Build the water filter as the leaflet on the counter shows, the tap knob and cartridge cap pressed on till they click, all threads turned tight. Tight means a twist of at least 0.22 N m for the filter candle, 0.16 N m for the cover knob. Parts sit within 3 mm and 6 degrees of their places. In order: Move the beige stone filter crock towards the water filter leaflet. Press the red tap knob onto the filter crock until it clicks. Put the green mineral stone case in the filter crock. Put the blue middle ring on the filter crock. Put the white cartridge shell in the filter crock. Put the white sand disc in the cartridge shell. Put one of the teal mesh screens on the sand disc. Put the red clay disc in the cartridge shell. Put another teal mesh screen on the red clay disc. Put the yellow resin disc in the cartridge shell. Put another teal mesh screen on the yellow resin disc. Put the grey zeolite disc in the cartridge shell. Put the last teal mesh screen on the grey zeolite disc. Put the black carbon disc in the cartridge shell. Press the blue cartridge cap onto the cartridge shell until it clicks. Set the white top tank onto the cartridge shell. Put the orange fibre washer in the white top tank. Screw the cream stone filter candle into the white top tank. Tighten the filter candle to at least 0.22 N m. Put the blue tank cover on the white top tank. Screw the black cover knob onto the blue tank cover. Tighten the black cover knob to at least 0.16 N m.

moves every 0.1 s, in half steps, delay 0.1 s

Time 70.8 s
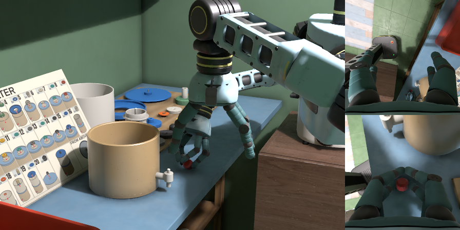C518 R509650603467582454419500559000t518498628i519511628m481518631r481480631e598593653 L517586468500600500401500513112t518566631i519434631m481434631r481566631e563550410

R490500518462506533500t500496502i500506502m500497499r500505499e555542463
R489500520462508533500e550558450
R490500518464508531500t500498501i500503501m500494498r500506498
R493504515467506528500t500503498i500495498m500488496r500512496
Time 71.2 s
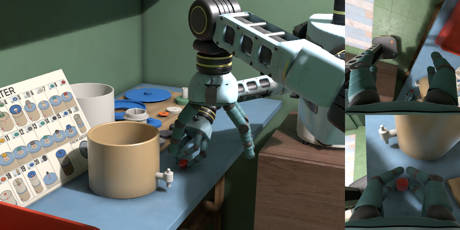C518 R507650606453564439421500562004t518495630i519515630m481519631r481480631e607598649 L517586468500600500401500513112t518566631i519434631m481434631r481566631e563550410

R494512509477504520500t500506497i500491496m500485495r500515494
R497520503t500505498i500492497
R500518502r500515495
Rt500497501i500504501m500494498r500506498
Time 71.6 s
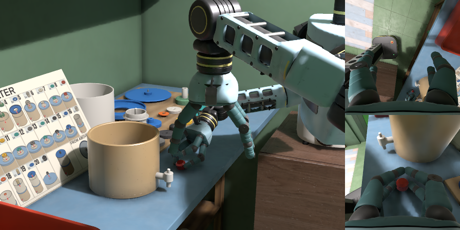C518 R506652607445551433423500563000t518498628i519511628m481519631r481481631e610606641 L517586468500600500401500513112t518566631i519434631m481434631r481566631e563550410

Rt500496502i500506502m500496499r500504499
R502502498
Rt500501500i500499500m500491497r500509497
Rt500505497i500492497m500486495r500515495
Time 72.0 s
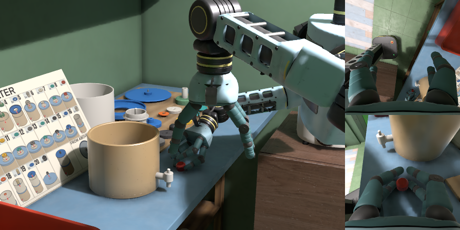C518 R506653607445550433423500563005t518495630i519516629m481519631r481480631e610606641 L517586468500600500401500513112t518566631i519434631m481434631r481566631e563550410

Ri500491497m500485495
hold
hold
Rt500499501i500500501m500490497r500510497
Rt500493502i500504501m500495498r500506498
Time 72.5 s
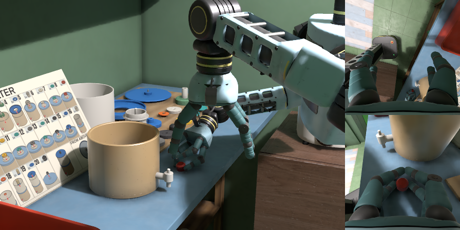C518 R506653607445550433423500563000t518498628i519511628m481519630r481481631e610606641 L517586468500600500401500513112t518566631i519434631m481434631r481566631e563550410

Rt500484503i500510502m500502500r500499500
Rt500479502i500513502m500506500r500495500
Ri500511502m500506500r500494500
Rt500490501m500505501
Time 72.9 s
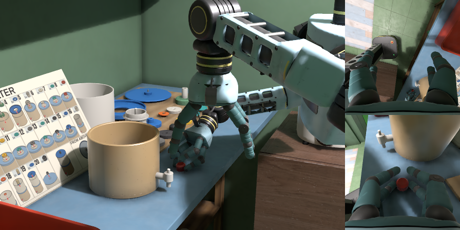C518 R506653607445551433423500563018t518485630i519518630m481521631r481479631e610606641 L517586468500600500401500513112t518566631i519434631m481434631r481566631e563550410

Rm500502501
Rr500499500
Rt500496500i500505500m500504500r500496500
hold
hold
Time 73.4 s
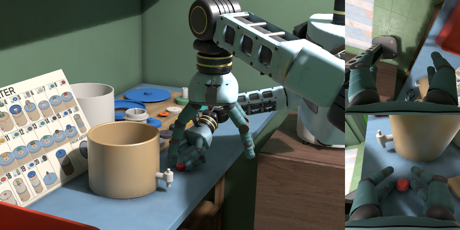C518 R506653607445550433423500563035t518474631i519525631m481526631r481474631e610606641 L517586468500600500401500513112t518566631i519434631m481434631r481566631e563550410

hold
hold
hold
R502484500505500497500
R500470500510500492500
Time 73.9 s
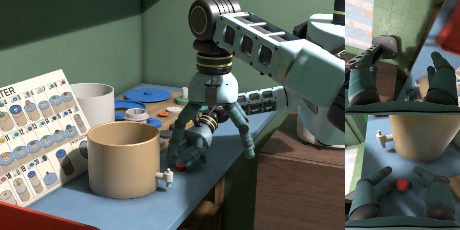C518 R506653607445551433423500563042t518471631i519529631m481529631r481471631e610606641 L517586468500600500401500513112t518566631i519434631m481434631r481566631e563550410

R500462500517496487500
R500462498522490482500
R501472496527482481500
R499482494529474480500
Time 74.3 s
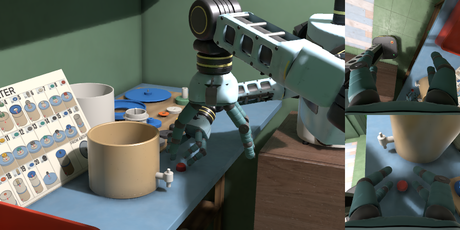C518 R506648607451560437421499561042t518471631i519529631m481529631r481471631e608601646 L517586468500600500401500513112t518566631i519434631m481434631r481566631e563550410

R499490494531470480500
R501492494531470478500
R501492496533470481500
R503492497534470483500
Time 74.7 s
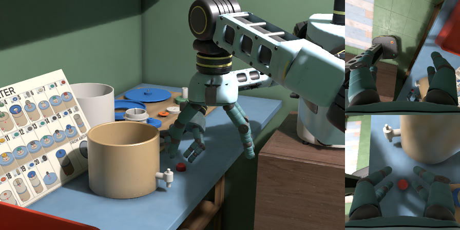C518 R506646606468575442412500548042t518471631i519529631m481529631r481471631e599594652 L516586468500600500401500513112t518566631i519434631m481434631r481566631e563550410

R501494496536470485500
R501494494536468485500
R501494494536468487500
R502494492538468488500
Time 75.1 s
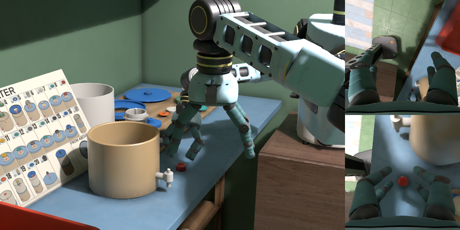C518 R506646605484588454405499532042t518471631i519529631m481529631r481471631e589593653 L517586468500600500401500513112t518566631i519434631m481434631r481566631e563550410

R502494492537470490500
R502494492539470492500
R502494490538470494500
R502494492538470496500
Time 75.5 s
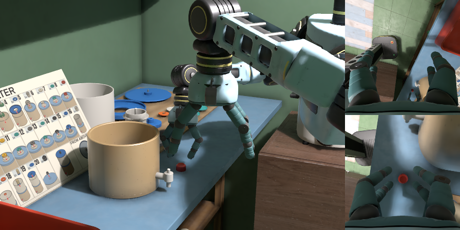C518 R507646605495596472401500515042t518471631i519529631m481529631r481471631e580595651 L517586468500600500401500513112t518566631i519434631m481434631r481566631e563550410

R502494492537470498500
R502494492535472498500
R501496494529478500500
R501496494520484500500
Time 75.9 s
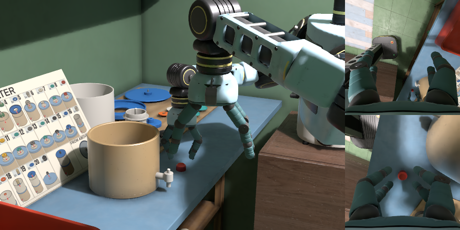C518 R507645604500600491400500499042t518471631i519529631m481529631r481471631e573596648 L517586468500600500401500513112t518566631i519434631m481434631r481566631e563550410

R503498497512490501500
R502498498508494500500
hold
hold
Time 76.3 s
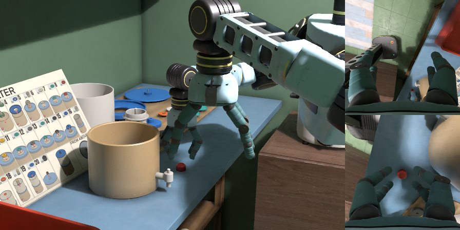C518 R507645604500600499400500493042t518471631i519529631m481529631r481471631e570597647 L517586468500600500401500513112t518566631i519434631m481434631r481566631e563550410

hold
R504516499
R504534499
R504552499
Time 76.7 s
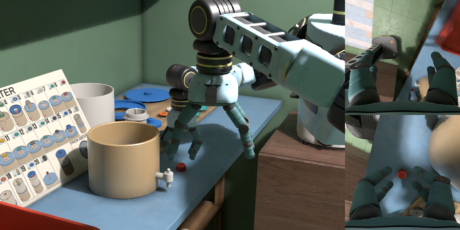C518 R507646604500600500400500493042t518471631i519529631m481529631r481471631e570597647 L517586468500600500401500513112t518566631i519434631m481434631r481566631e563550410

R504558501
R504552501
R502542500
R502526500
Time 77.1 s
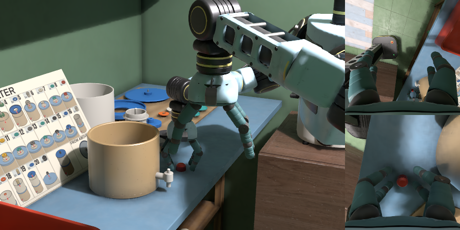C518 R507655604500600500400500493042t518471631i519529631m481529631r481471631e571599646 L517586468500600500401500513112t518566631i519434631m481434631r481566631e563550410

hold
hold
Rt500505500i500495500m500495500r500504500
hold
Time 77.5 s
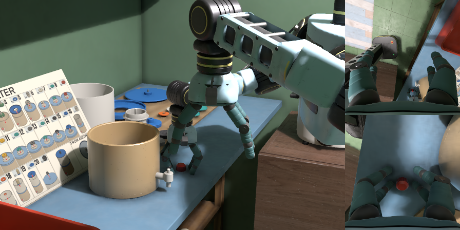C518 R507657604500600500400500493042t518472631i519529631m481529631r481471631e571600645 L517586468500600500401500513112t518566631i519434631m481434631r481566631e563550410

Rm500495500r500504500
R502502500t500505500i500495500m500495500r500504500
Rt500505500i500495500m500495500r500504500
Rt500505500r500504500
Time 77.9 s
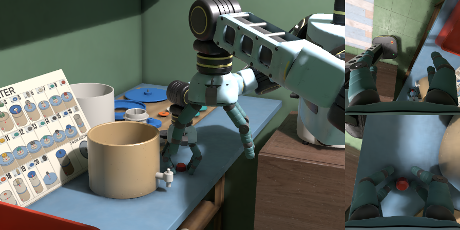C518 R507657604500600500400500493032t518476631i519524631m481526631r481475631e571600645 L517586468500600500401500513112t518566631i519434631m481434631r481566631e563550410

Rt500505500i500496500m500495500r500504500
Rt500506500i500496500m500495500r500504500
Ri500496500m500495500r500504500
Rt500506500i500496500m500495500r500504500
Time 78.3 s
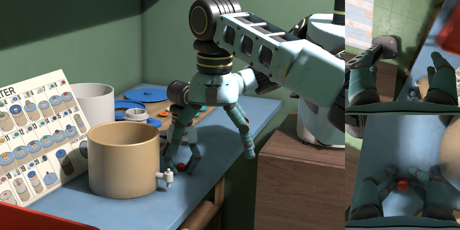C518 R507657603500600500400500493022t518481631i519519631m481522631r481480631e571600645 L517586468500600500401500513112t518566631i519434631m481434631r481566631e563550410

Rt500506500i500496500m500495500r500504500
Rt500506500i500496500m500499500r500499500
Rt500506500i500496500
Rt500506500i500496501
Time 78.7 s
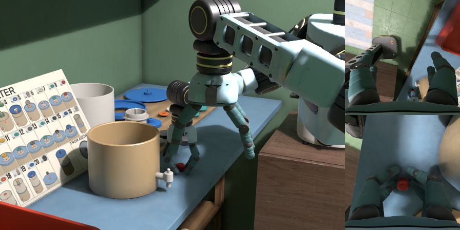C518 R507657603500600500400500493012t518487631i519515631m481521631r481480631e571600645 L517586468500600500401500513112t518566631i519434631m481434631r481566631e563550410

Rt500506500i500496501
Rt500506500i500495500
Rt500505500i500494500
Ri500494500
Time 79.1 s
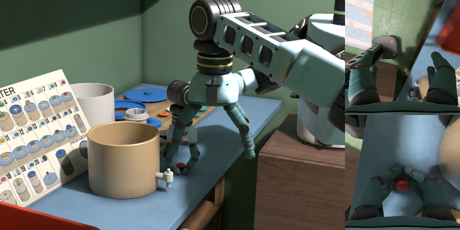C518 R507657603500600499400500493001t518493632i519511632m481521631r481479631e571600645 L517586468500600500401500513112t518566631i519434631m481434631r481566631e563550410

Ri500496500m500499500
Rt500505497i500494497m500492498r500507498
Rt500509495i500488493m500486495r500513496
Rt500512494i500484491m500482494r500517494
Rt500510495i500485492
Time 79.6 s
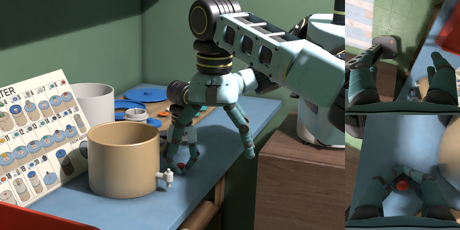C518 R507657603500600499400500493000t518496631i519507631m481519631r481481631e571600645 L517586468500600500401500513112t518566631i519434631m481434631r481566631e563550410

Rm500484494
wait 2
R504476499500498500500
R508452492500494500500e496496501
R521438468500482500500
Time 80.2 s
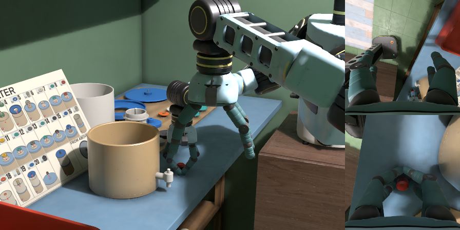C518 R507656603500600500400500493000t518496630i519507631m481519631r481481631e571600645 L517586468500600500401500513112t518566631i519434631m481434631r481566631e563550410

R538442441500470498500
R546452420500460498500
R547460408500454498500e466498486
R542466403500452500500e450488485
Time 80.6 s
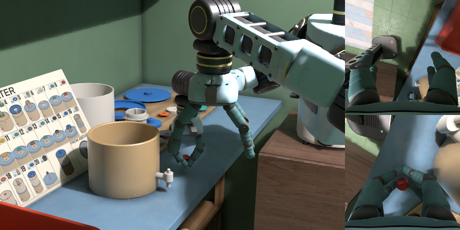C518 R511647596500600500402500480000t518496630i519507631m481519631r481481631e570599645 L517586468500600500401500513112t518566631i519434631m481434631r481566631e563550410

R534468401500450500500e437482480
R526468399500450500500t500504498i500494497m500493498r500506498e424480471
R519466398498450498500t500501499i500498498m500496499r500504499e416476461
R511466394498450498500e408470451
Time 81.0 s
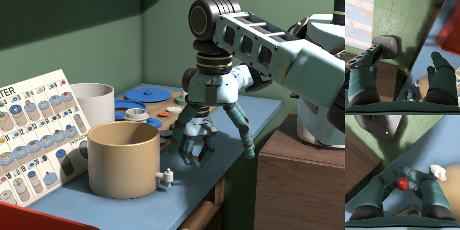C518 R517642580499600501411500454000t518496631i519507631m481519631r481481631e561597642 L517586468500600500401500513112t518566631i519434631m481434631r481566631e563550410

R503468396498450498500r500504499e406464442
R498472405500456500500i500497499e414462442
R495476421500462500500i500497499e430462448
R496482446500474500500e449466462
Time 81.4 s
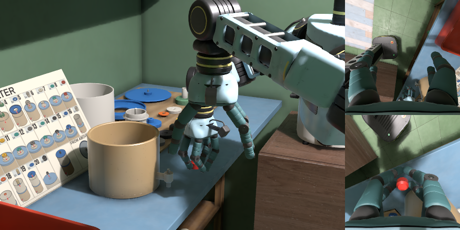C518 R518637564500600501427501432000t518495630i519508630m481519631r481480631e547593633 L516586468500600500401500513112t518566631i519434631m481434631r481566631e563550410

R497488467498484500500e468474477
R500492484498492500500e482484488
R500496492
hold
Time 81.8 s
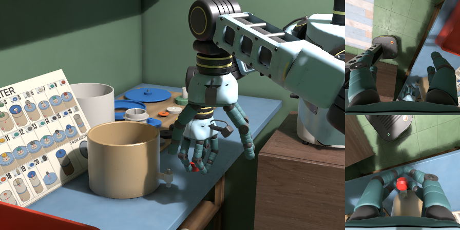C518 R517635556500600501435501424000t518495630i519509630m481519631r481480631e540588628 L517586468500600500401500513112t518566631i519434631m481434631r481566631e563550410

hold
hold
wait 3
R503498505
hold
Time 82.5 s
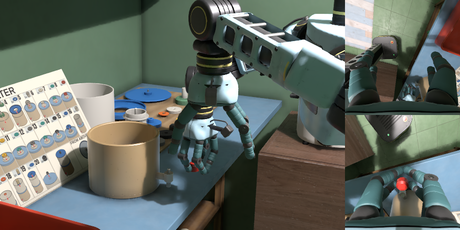C518 R517635556500600500435501424000t518495630i519509630m481519631r481480631e539588628 L517586468500600500401500513112t518566631i519434631m481434631r481566631e563550410

hold
R502500502
hold
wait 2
Ri500496499
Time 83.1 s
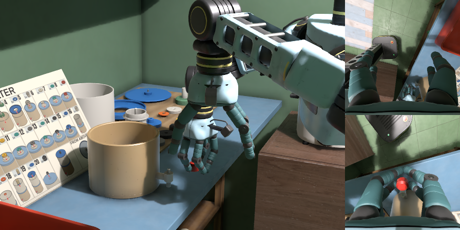C518 R517635556500600500435501424000t518495630i519508631m481519631r481480631e540588628 L517586468500600500401500513112t518566631i519434631m481434631r481566631e563550410

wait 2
R484500515
R466502531
R448504548
R438506556
R436510558500498502500
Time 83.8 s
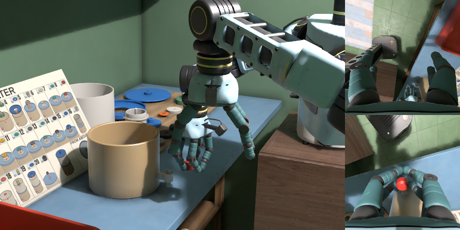C518 R513635560501600500435501424000t518495630i519508631m481519631r481480631e540587630 L517586468500600501401500513112t518566631i519434631m481434631r481566631e563550410

R441514554
R458522540
R476530523500500502500
R492532508
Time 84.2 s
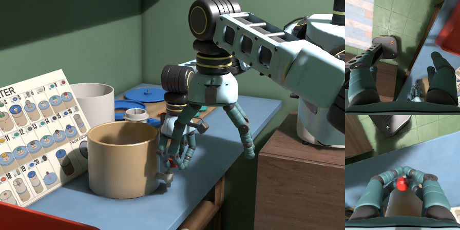C518 R503637568501600500436500423000t518495630i519508631m481519631r481480631e542585633 L516586468500600500401500513112t518566631i519434631m481434631r481566631e563550410

R499528504
R502518500
R504510501
hold
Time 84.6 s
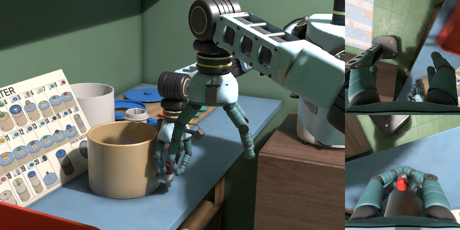C518 R501642569500600500436500423000t518495630i519508631m481519631r481480631e543586633 L517586468500600500401500513112t518566631i519434631m481434631r481566631e563550410

hold
hold
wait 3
Rt500499500i500500499m500497499r500504499
Rt500491501i500507500m500499500r500502500
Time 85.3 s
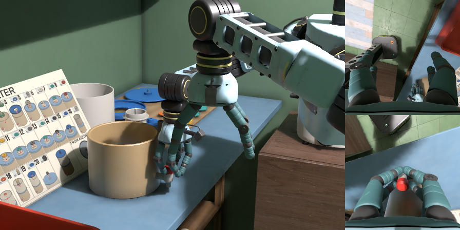C518 R501642569500600500436500423000t518495630i519508631m481519631r481480631e543586633 L516586468500600500401500513112t518566631i519434631m481434631r481566631e563550410

Rt500485500i500512500m500501500r500499500
Rt500485500i500512500
Rt500491500i500508501
hold
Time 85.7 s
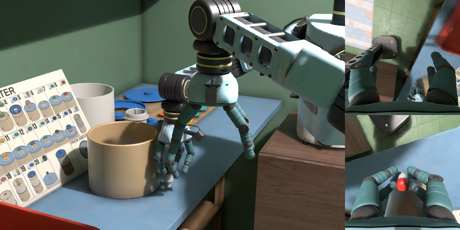C518 R502642569500600500436500423022t518481631i519519631m481521631r481479631e543587633 L517586468500600500401500513112t518566631i519434631m481434631r481566631e563550410

hold
Rt500497500i500503500m500503500r500498500
hold
Rr500498500
Rm500501500
R502498500
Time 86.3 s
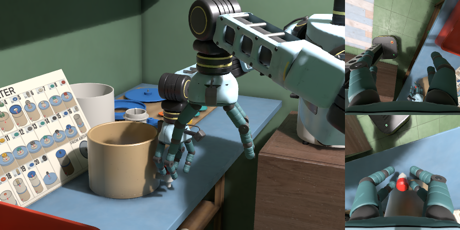C518 R502642569500600500436500423031t518476631i519523631m481524631r481477631e543587633 L517586468500600500401500513112t518566631i519434631m481434631r481566631e563550410

R502490500
R502480500
R502472500
R502470500
R502478500
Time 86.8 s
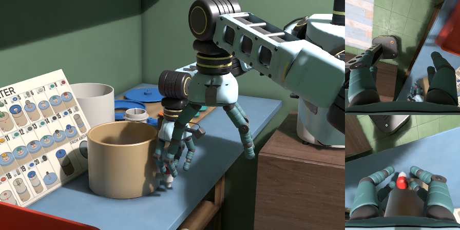C518 R502640569500600500436500423031t518476631i519523631m481524631r481477631e543586634 L517586468500600500401500513112t518566631i519434631m481434631r481566631e563550410

R502486500
hold
Rt500503500i500496500m500496500r500503500
Rt500505500i500495500m500495500r500505500
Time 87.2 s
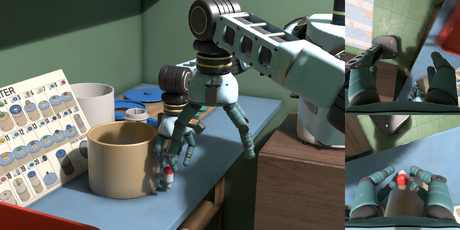C518 R502637569500600500436500423031t518476631i519523631m481524631r481477631e542585634 L517586468500600500401500513112t518566631i519434631m481434631r481566631e563550410

Ri500495500m500495500
Rt500505500i500495500m500495500r500505500
Rt500505500i500495500m500495500r500505500
Ri500495500m500495500r500505500
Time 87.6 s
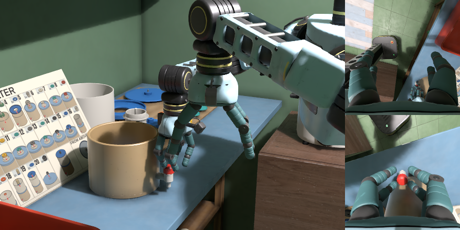C518 R502637569500600500436500423021t518481631i519518631m481519631r481481631e542585634 L517586468500600500401500513112t518566631i519434631m481434631r481566631e563550410

Rt500505500i500495500m500495500r500505500
Rt500505500i500495500m500495500r500505500
Ri500495500m500495500r500505500
Rt500505500i500495500m500495500r500505500
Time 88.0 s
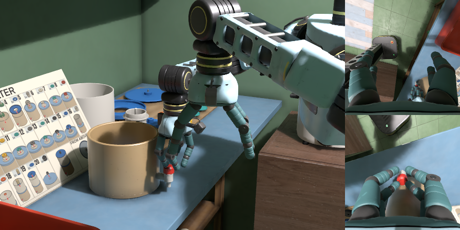C518 R502637569500600500436500423010t518487631i519513631m481513631r481487631e542585634 L517586468500600500401500513112t518566631i519434631m481434631r481566631e563550410

Rt500505500i500495500m500495500r500505500
Rt500505500i500495500m500495500r500505500
R502500500t500505500i500495500m500495500r500505500
R502504500t500503499i500495498m500495498r500505498
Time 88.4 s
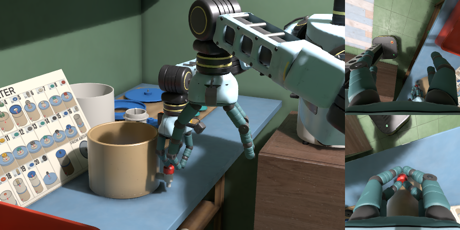C518 R502637569500600500436500423000t518493631i519508631m481508631r481492631e542585634 L517586468500600500401500513112t518566631i519434631m481434631r481566631e563550410

R502510500t500505498i500492497m500492497r500507497
R502512502i500493497m500493497
Rm500494498r500506498
hold
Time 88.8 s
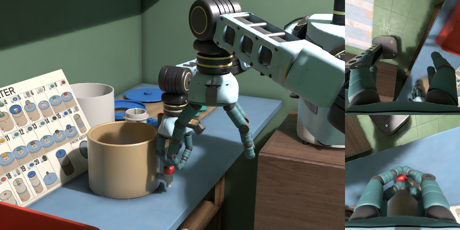C518 R502638568499600500436500423000t518494631i519506631m481506631r481494631e542585634 L517586468500600500401500513112t518566631i519434631m481434631r481566631e563550410

hold
R502516502
R502518502t500503499
R502514502r500505498
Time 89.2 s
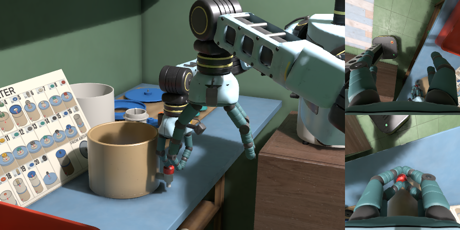C518 R502638568499600500436499423000t518494631i519506631m481506631r481494631e542585634 L517586468500600501401500513112t518566631i519434631m481434631r481566631e563550410

R503508503i500494498m500495498
hold
Rt500503498i500495497
Ri500495497r500505498
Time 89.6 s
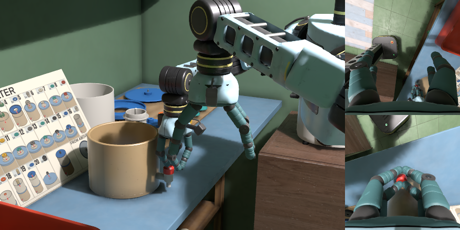C518 R501638568499600500436500423000t518494631i519506632m481506631r481494631e542585633 L517586468500600500401500513112t518566631i519434631m481434631r481566631e563550410

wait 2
Rm500496498r500504498
R503492503t500502499
R503466503i500496498
R508440512500506498500t500500499i500498499m500498499r500502499
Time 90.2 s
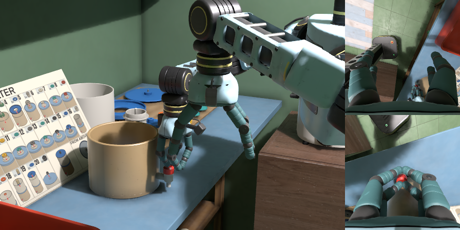C518 R502638569500600500436500423000t518493631i519506631m481506631r481494630e542585634 L516586468500600500401500513112t518566631i519434631m481434631r481566631e563550410

R519426527500518500500t500492500i500507500m500507500r500493500
R531438544500530500500t500483501i500517501m500517501r500483501
R540460560500540500500t500482501i500519501m500519501r500481501
R544482571500546498500i500515500
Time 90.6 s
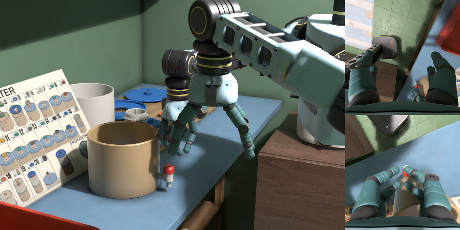C518 R504627573499600500429499430016t518483631i519515631m481515631r481485631e543581637 L517586468500600501401500513112t518566631i519434631m481434631r481566631e563550410

R547496576500550498500t500495500r500493500
R549502576500552498500m500503500
R549504576500552498500i500501500
R549502576500552498500m500499500
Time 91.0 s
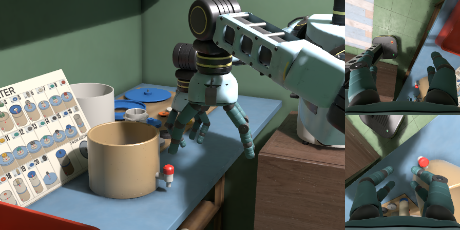C518 R511626585500600500412500452035t518474631i519526631m481526632r481475631e553579646 L516586468500600501401500513112t518566631i519434631m481434631r481566631e563550410

R546502578500552500500t500501500i500499500r500501500
R544502577500552500500
R542502579500552500500
R538502580500552498500
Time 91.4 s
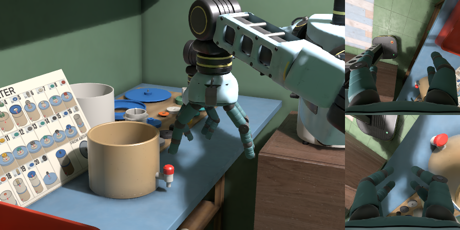C518 R518627597499600500402499479034t518475631i519525631m481525632r481475631e566575655 L517586468500600501401500513112t518566631i519434631m481434631r481566631e563550410

R536502580500552498500
R531502581500552498500
R529502582500550500500
R527502584500550500500
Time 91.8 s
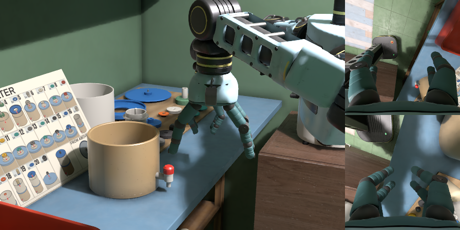C518 R523627610500600500400500508034t518475631i519525631m481525632r481476631e580569660 L517586468500600500401500513112t518566631i519434631m481434631r481566631e563550410

R527502584500550500500
R525502583500552500500
R523502583502552500500
R523502583502552498500
